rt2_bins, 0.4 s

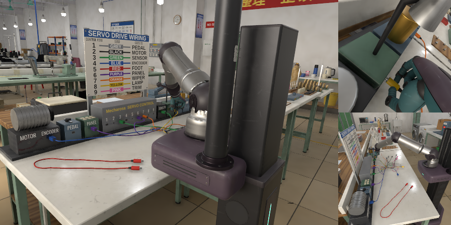R 599 -502 40, 10 2 -100, 17 -99 0, 2, tips 21 34 106, 19 57 107, 7 45 63, -10 43 56, -22 42 51. Base. Camera -305 611 403, 63 -74 -25, -75 -66 4

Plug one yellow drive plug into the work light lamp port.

0 132 128 128 128 128 128 255 128 128 128 128 127 128 128 128 128 128 128 128 128 128 128 128 128 128
